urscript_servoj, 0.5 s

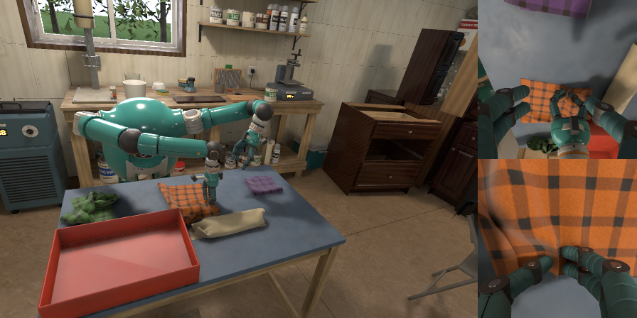R joints 133 4 -83 49 103 -88 -105, 483 205 16, -3 -1 -100, -100 3 3, 10, tips 0 -14 143, 12 13 146, -12 13 145. L joints 114 108 -65 104 -52 91 30, 447 345 164, 1 -37 -93, 100 2 0, 67, tips 0 43 146, 12 -41 147, -12 -41 147. Torso joints 322. Base. Camera 1330 -113 689, -79 40 -46, 40 91 11
servoj([2.3258, 0.0617, -1.4451, 0.8554, 1.7935, -1.5358, -1.8284]) # right
rq_move(236) # right
set_thumb([0.000, -0.014, 0.143]) # right
set_index([0.012, 0.013, 0.146]) # right
set_middle([-0.012, 0.013, 0.145]) # right
servoj([1.9846, 1.8765, -1.1270, 1.8129, -0.9149, 1.5950, 0.5295]) # left
rq_move(120) # left
set_thumb([0.000, 0.043, 0.146]) # left
set_index([0.012, -0.041, 0.147]) # left
set_middle([-0.012, -0.041, 0.147]) # left
set_torso([0.322])
set_base([0.000, 0.000, 0.0000])

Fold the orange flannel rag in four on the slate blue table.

servoj([2.3297, 0.0653, -1.4438, 0.8640, 1.7885, -1.5331, -1.8221]) # right
rq_move(177) # right
set_thumb([0.000, -0.031, 0.146]) # right
set_index([0.012, 0.028, 0.147]) # right
set_middle([-0.012, 0.028, 0.146]) # right
set_index([0.012, -0.042, 0.147]) # left
